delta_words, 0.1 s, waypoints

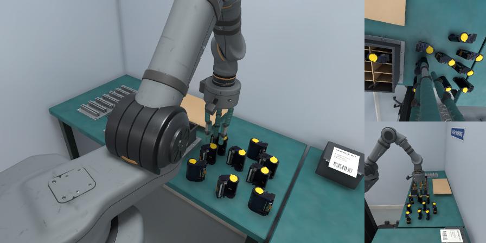R 126 498 614, 0 100 0, 96 0 29, 32. Base. Camera 613, 2 58 81, 100 -4 0

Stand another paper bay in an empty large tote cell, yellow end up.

R down 15 B500500500
